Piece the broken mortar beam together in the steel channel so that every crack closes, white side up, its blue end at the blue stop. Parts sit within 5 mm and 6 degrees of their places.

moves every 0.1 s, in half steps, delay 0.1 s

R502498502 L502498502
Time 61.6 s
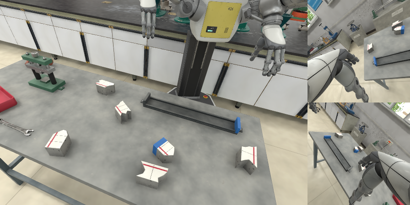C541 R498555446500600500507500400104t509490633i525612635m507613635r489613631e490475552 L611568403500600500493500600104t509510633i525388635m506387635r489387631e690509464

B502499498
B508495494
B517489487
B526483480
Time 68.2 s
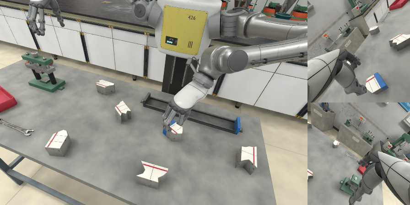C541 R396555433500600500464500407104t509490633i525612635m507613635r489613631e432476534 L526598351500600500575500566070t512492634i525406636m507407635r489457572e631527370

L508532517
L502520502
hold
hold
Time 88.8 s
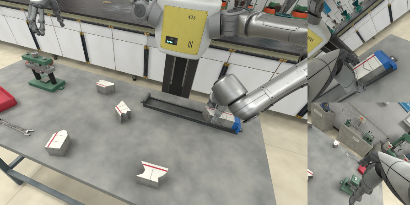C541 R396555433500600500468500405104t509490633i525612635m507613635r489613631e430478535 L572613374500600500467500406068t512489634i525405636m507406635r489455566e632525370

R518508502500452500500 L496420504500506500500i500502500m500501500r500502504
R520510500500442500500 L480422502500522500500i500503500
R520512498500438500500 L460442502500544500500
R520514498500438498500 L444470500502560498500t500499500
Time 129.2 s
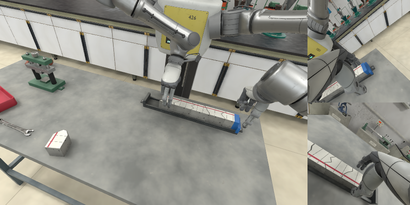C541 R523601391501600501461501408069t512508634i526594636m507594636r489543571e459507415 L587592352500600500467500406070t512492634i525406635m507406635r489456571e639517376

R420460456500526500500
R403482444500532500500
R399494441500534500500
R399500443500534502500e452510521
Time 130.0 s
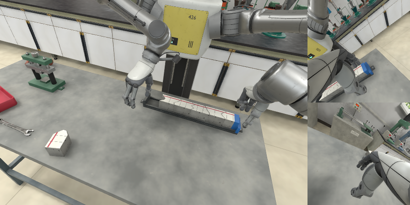C541 R487596370501600501426501432069t512508634i526594636m507594636r489543571e437507426 L587592352500600500467500406070t512492634i525406635m507406635r489456571e639517376

R399498443498534500500
R399500443498534500500
R399498443500534502500
R399498443500534502500
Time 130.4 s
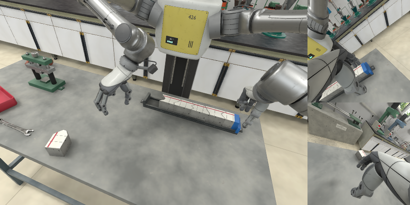C541 R466596359501600501412501452069t512508634i526594636m507594636r489543571e432511428 L587592352500600500467500406070t512492634i525406635m507406635r489456571e639517376

R399498443498534502500
R399498443498534502500
R401498444498534502500
R401500442498534502500
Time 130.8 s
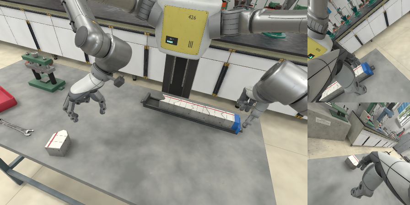C541 R443596345501600501403501478069t512508634i526594636m507594636r489543572e432517426 L587592352500600500467500406070t512492634i525406635m507406635r489456571e639517376

R407504446498534502500
R422518456498532502500
R445530468498530502500
R474536483498522502500
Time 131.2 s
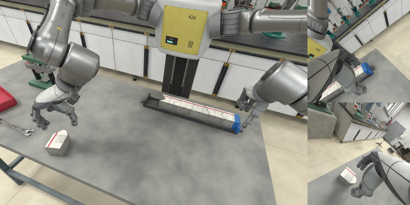C541 R427599337501600501400501498069t512508634i526594636m507594636r489543572e438526419 L587592352500600500467500406070t512492634i525406635m507406635r489456571e639517376

R494532497498514502500
R502518502
hold
hold
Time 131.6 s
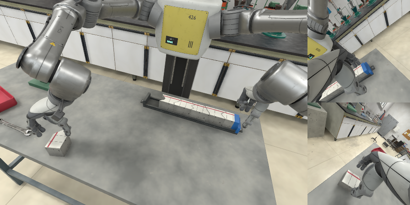C541 R425604335500600500400500507069t512508634i526594636m507594636r489543572e440530417 L587592352500600500467500406070t512492634i525406635m507406635r489456571e639517376

hold
hold
R500508504
R502520504t500502500m500498500
R502534504t501505501i500496500m500495500
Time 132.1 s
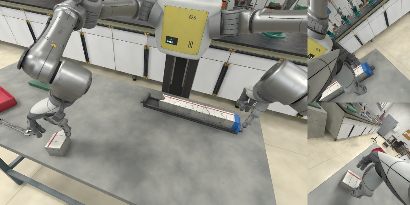C541 R425606335500600500400500507069t512508634i526594636m507593636r489543572e440531417 L587592352500600500467500406070t512492634i525406635m507406635r489456571e639517376

R500540504
R500538504t500503500i500496500
R500530504t500508499i499497500m500496499r500500499
R500522504t500499500i500499500m500498500r500501500
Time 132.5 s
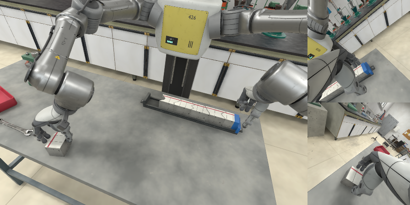C541 R425614335500600500400500507055t513516634i525588636m507587635r489543571e441536416 L587592352500600500467500406070t512492634i525406635m507406635r489456571e639517376

R500516504t500501500i500497500m500496500
Rt500502500i500495500m500495500
Rt501504500m500495500
Rt501504500i500495500m500495500r500499500
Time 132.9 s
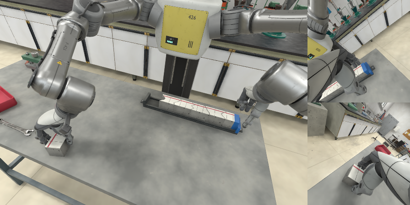C541 R425616335500600500400500507050t513517634i525584636m507583635r489544571e441537416 L587592352500600500467500406070t512492634i525406635m507406635r489456571e639517376

Rt501504500i500494500m500495500
Rt500499500i500494500m500500499
Rt500503499i500498499m500498499
Rt502522496i499491498m500490497r500501498
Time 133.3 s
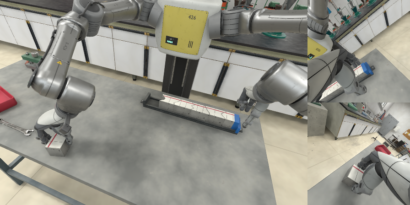C541 R425616335500600500400500507047t513517634i526580635m507581635r489543571e441537416 L587592352500600500467500406070t512492634i525406635m507406635r489456571e639517376

R500486504t504539489i498483496m499482495r500500497
R500472504t505546484i498478494m499479492r500500497
R498450504t505544484m499478492r500500497
R500432504t505544484i498476494m499477492r500500497
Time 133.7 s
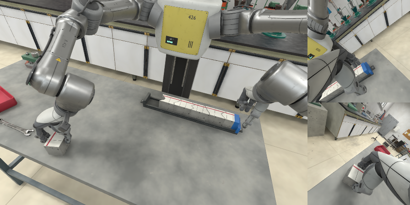C541 R425612335500600500400500507043t514520634i526580635m507580635r489543568e440534417 L587592352500600500467500406070t512492634i525406635m507406635r489456571e639517376

R503414506498502500500t505544484r500500497
R513412513500508500500t505544484r500500497
R535428534500524500500t505544484m500477492r500501497
R561454553500540500500t505545484r500501497
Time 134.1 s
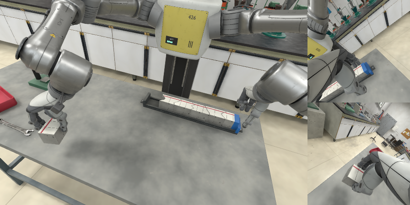C541 R428596338500600499401500514043t514520634i526579636m506580635r489544564e440524419 L587592352500600500467500406070t512492634i525406635m507406635r489456571e639517376

R578480566498552500500t505545484r500501497
R583492571498556500500t505545483r500501498
R585500575500558500500t505545483e521496490
R585500575500558498500t505545483r500502499e527484489
